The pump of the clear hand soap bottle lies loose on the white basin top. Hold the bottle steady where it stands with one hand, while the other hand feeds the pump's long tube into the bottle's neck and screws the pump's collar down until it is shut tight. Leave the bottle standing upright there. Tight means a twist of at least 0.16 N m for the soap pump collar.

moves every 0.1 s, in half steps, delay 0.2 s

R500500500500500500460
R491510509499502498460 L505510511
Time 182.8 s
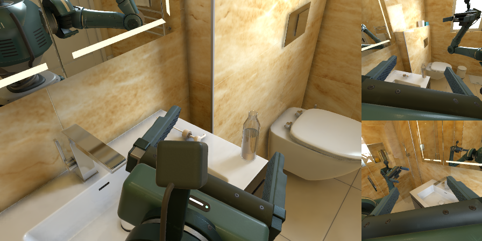C535 R571528362402508479479495598110e624592406 L507548312537506593587532463110e486619248

R475524522498504496460 L513526529499500498500
R457544541497506493460 L525548555498498496500
R441562558497508488462 L537566576498496495500
R431574566496512486500 L541576587498496495500
R428576568494514483500e500552485 L540578589499496494500e553560529
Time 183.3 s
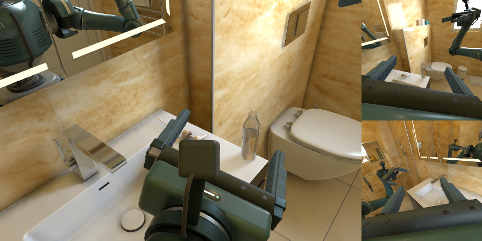C535 R565535368402511482482498598077e624598405 L510555320536507593588530464110e489623249

R428578568494516481500e498540486 L540580587499496492500e558560531
R428580568495520478500e500528489 L540580587496494491500e559554528
R429582567494522476500e497518493 L539580590495494489500
R431582566492522473500e491510495 L539580590497492488470
R431582566491524471500e481500498 L537582591497492488500
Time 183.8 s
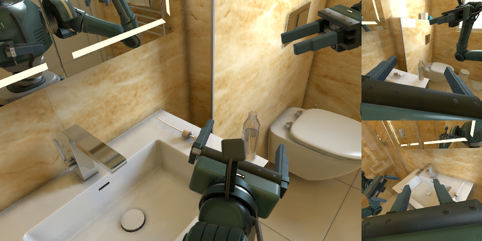C535 R548554385404526493494504600053e624610401 L520573342533506594591524467110e502638256

R432582564490526469500 L536582589494492487500
R434586563490528467500 L534582590494492487500
R436588562490530467500 L532582591494492487500
R437588559491532465500 L532584591496492486500
R436590558490532463500 L531584592496492486500
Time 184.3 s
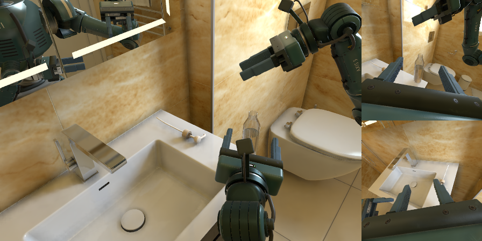C535 R528579403416553512521511597053e619610400 L531596368527506596596511472080e519649264

R437592555489532461500 L527580584495492489500
R440594551489534461500 L520570574497494493500
R443594548489534461500e420478473 L516556559498496495500
R445596543490532463500 L510544546
R449590534490528469500 L505528531
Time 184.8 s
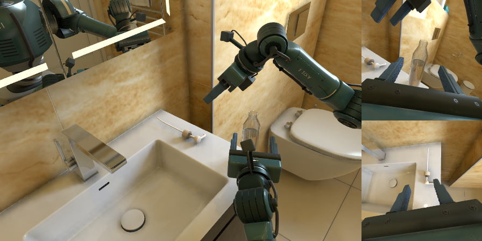C535 R512604418445580525551507586053e604605398 L538616390522506597597501478080e534652271

R457580526495520478500
R465564516497512488500
R472550511 L500500500
R481530506
hold
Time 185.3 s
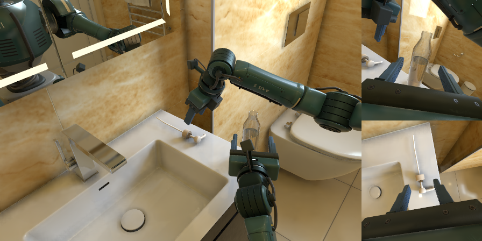C535 R501625425469591527566500575053e587601389 L539620395522507597598500478080e536651274

R498500501
hold
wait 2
Re509478516
R499500498e514466522
Re514466520
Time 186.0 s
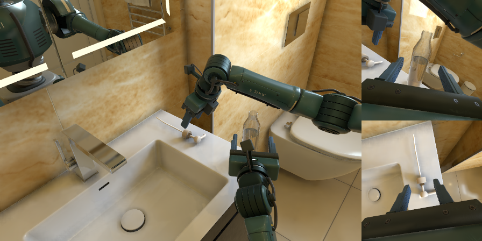C535 R500628426468591528566500575053e585601388 L539620395522507597598500478080e536651274

Re512466517
R500500500e512460517
Re508460514
R502502499499500498500e509460509
Re505462506
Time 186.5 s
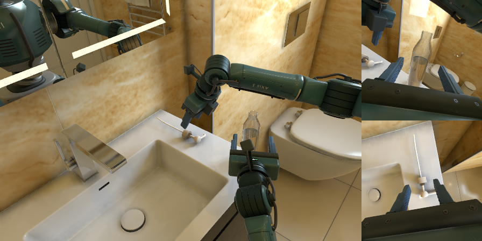C535 R499628426468590528567500575053e588592393 L539620395522507597598500478080e536651274

Re502460505
R499500498e503458503 Le501502502
Re504458500
Re504460498
R502500499e501464497
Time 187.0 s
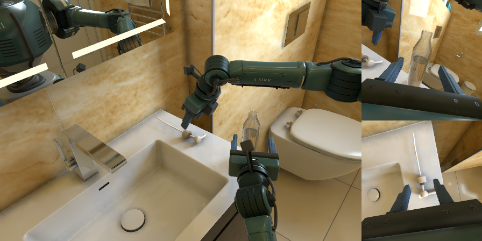C535 R500628426469591528567500574053e590581395 L539621395522507597598500478080e536651274

Re501476497
hold
hold
R496516500 L501500506500500500485
R492534501500502500500 L501500517
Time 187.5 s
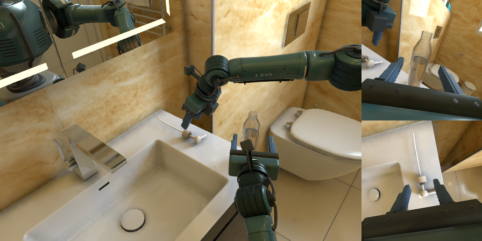C535 R500628426468591528567500574053e590574394 L539620395522507597598500478080e536651274

R488548503 L502498528
R487548506500502500491 L504498533
R488542508 L504498533
R488536508 L504498529
R491528509 L503498521
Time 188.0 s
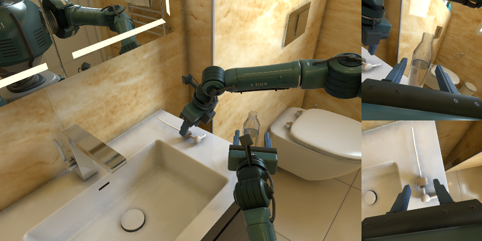C535 R497636426469591528568500574052e587579392 L540620400522507597598500478065e536649278

R494520505500500500460 L500498515500500500460
R497510503500500500460 L500500509500500500460
R498504501500500500465 L502500504500500500460
L500500500500500500460
L500500500500500500460
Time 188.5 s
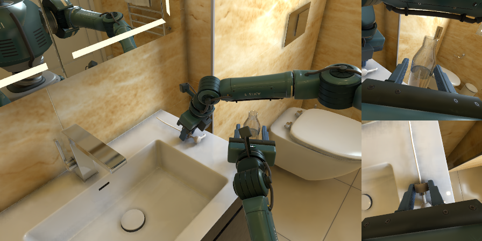C535 R496643428469591528568500573029e583583390 L540620405522507597598500478053e536647283

L500500500500500500490
R499496498 L500500500500500500490
R505476496 L500500500500500500490
R511448491501502502500
R521414484497510508500
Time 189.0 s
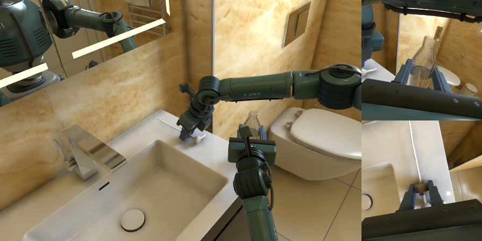C535 R495642428469591528568500573028e583583390 L541620406522507597598500478044e536647283

R526392479491520515500
R531380477484534527500
R532380474477544537500
R535382475468552545500
R535386475457556550500
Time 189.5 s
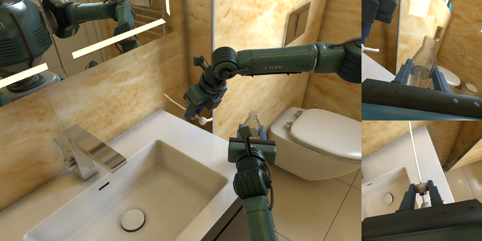C535 R500620423462588529577512563028e595571397 L541620406522507597598500478044e536647283

R535396475448556550500
R535404475443552548500e575488516
R536414477437548546500e572496513
R537418479431544542500e569504511
R537428479426538536500e565510508
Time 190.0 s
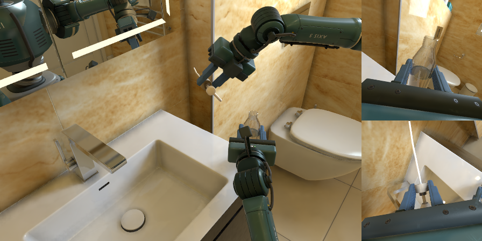C535 R509592417439576521579561507028e616564403 L541620406522507597598500478044e536647283

R538434478424534530500
R541442479419530526500
R543450478418526522500
R549458478415522516500
R552466474415518510500
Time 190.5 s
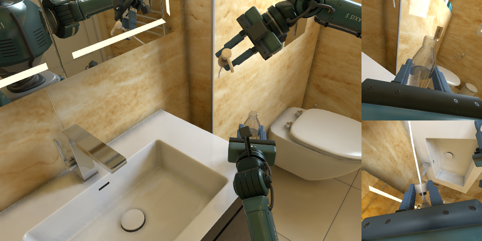C535 R520573411420560500548563439028e633566405 L541620405522507597598500478044e536647283

R554480473423514504500
R551492472436508500500
R546506475460504498500
R538512478479502498500
R525510487
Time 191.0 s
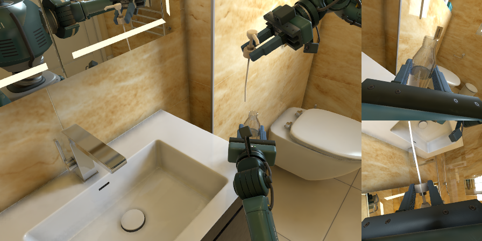C535 R534566403413543475530505405028e647572404 L541620405522507597598500478044e536647283

hold
R499502498
hold
hold
R498508501
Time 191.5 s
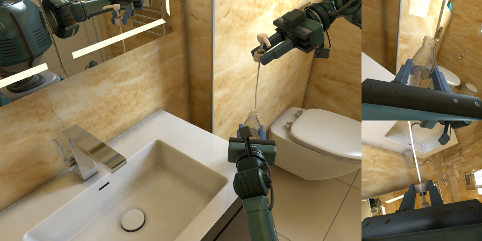C535 R538567401413542473530500405028e653574403 L541620406522507597598500478044e536647283

R496518502
R496530502498500501500
R498540501
R502552499
R502562499
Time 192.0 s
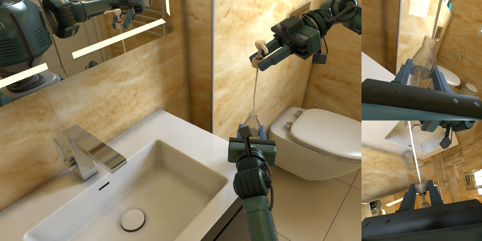C535 R538571401413542473530500405028e653576403 L541620405522507597598500478044e536647283

R502568499
R502570499
R502570499
R502568499
R500560500
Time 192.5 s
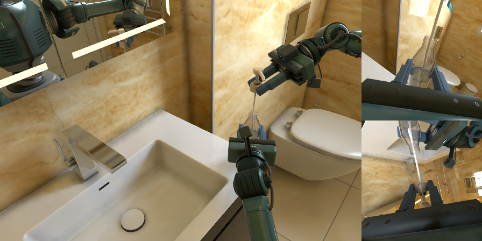C535 R538589401413542473530500405028e657581402 L541620405522507597598500478044e536647283

R500548500
R500536500
R500524500
R500512500
hold
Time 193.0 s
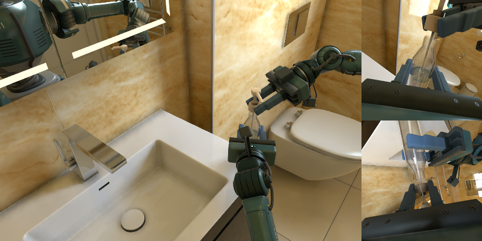C535 R538602401413542473530500405028e659585402 L541620405522507597598500478044e536647283

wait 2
R500500500
R499502498e498494501
R499504498e498494501
R499504498
R500508500
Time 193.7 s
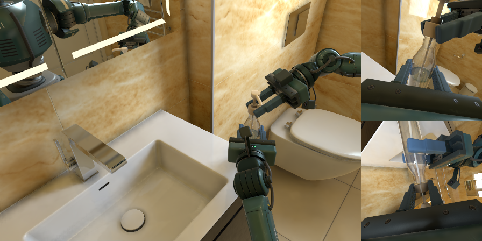C535 R538604401413542473530500405028e659585402 L541620406522507597598500478044e536647283

R500508500
hold
R500508500
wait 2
R502504499
R502500499
hold
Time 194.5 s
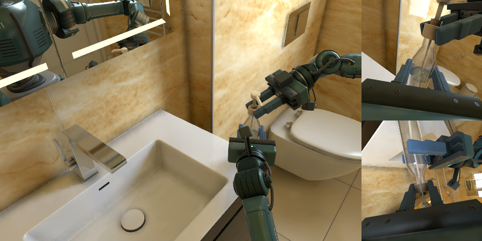C535 R538604401413542473530500404028e659585402 L541620406522507597598500478044e536647283

R500500500
R500504500
R500508500
hold
hold
hold
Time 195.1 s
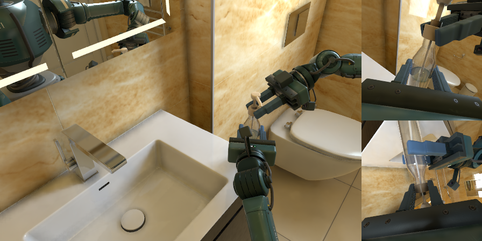C535 R538604401413542473530500405028e659585402 L541620405522507597598500478044e536647283

R500504500
R500508500
R500508500
R500506500500500500527
hold
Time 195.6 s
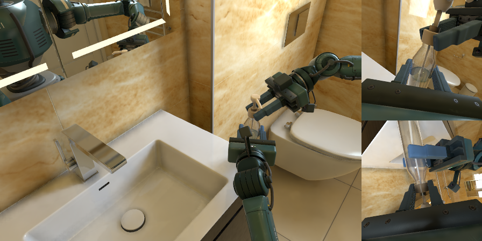C535 R538606401413542473530500405028e659585402 L541620406522507597598500478044e536647283

hold
hold
hold
hold
R500500500502498499500
